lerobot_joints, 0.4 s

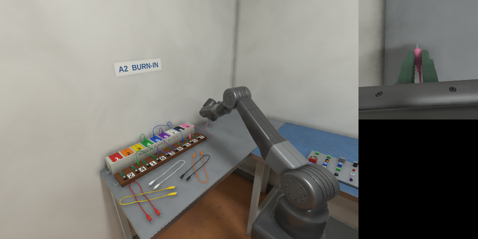R joints 20 68 43 -37 42 -86, 789 -411 868, 33 -55 -77, -94 -9 -34, 10. Torso joints 390. Base. Camera 4 563 1406, 72 -57 -39, -64 -76 -7
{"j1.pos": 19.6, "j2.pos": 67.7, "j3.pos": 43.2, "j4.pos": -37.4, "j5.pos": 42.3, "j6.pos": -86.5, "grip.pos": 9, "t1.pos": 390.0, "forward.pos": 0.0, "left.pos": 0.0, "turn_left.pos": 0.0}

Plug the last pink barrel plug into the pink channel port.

{"j1.pos": 16.4, "j2.pos": 63.0, "j3.pos": 46.0, "j4.pos": -23.8, "j5.pos": 39.2, "j6.pos": -66.6, "grip.pos": 0, "t1.pos": 390.0, "forward.pos": 0.0, "left.pos": 0.0, "turn_left.pos": 0.0}
